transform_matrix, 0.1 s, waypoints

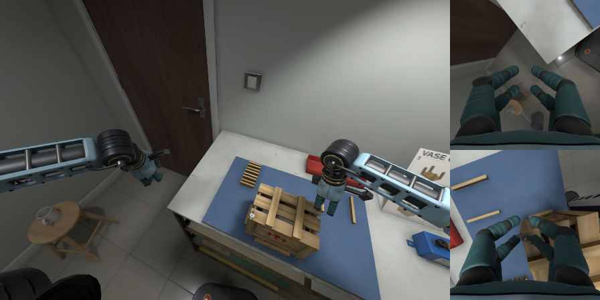R 415 -291 191, -15 -23 -96, -85 53 0, 14, tips 19 -15 131, 19 15 131, -19 16 132, -19 -16 131. L 433 310 243, 37 7 -93, -80 -48 -36, 18, tips 18 17 131, 19 -17 131, -19 -18 131, -19 18 131. Base. Camera 133 12 712, 68 10 -72, 14 -99 0
right matrix: -0.512 -0.847 -0.146 0.415 -0.813 0.532 -0.235 -0.291 0.277 -0.001 -0.961 0.191; gripper: 0.014; thumb: 0.019 -0.015 0.131; index: 0.019 0.015 0.131; middle: -0.019 0.016 0.132; ring: -0.019 -0.016 0.131
left matrix: 0.475 -0.799 0.370 0.433 -0.872 -0.485 0.071 0.310 0.122 -0.356 -0.926 0.243; gripper: 0.018; thumb: 0.018 0.017 0.131; index: 0.019 -0.017 0.131; middle: -0.019 -0.018 0.131; ring: -0.019 0.018 0.131
base: 0.000 0.000 0.000

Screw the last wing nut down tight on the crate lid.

right matrix: -0.390 -0.914 -0.111 0.417 -0.878 0.405 -0.254 -0.292 0.277 -0.001 -0.961 0.191; thumb: 0.019 -0.016 0.131; middle: -0.019 0.010 0.130; ring: -0.019 -0.012 0.130
left matrix: 0.471 -0.802 0.366 0.432 -0.873 -0.484 0.064 0.310 0.126 -0.349 -0.928 0.244
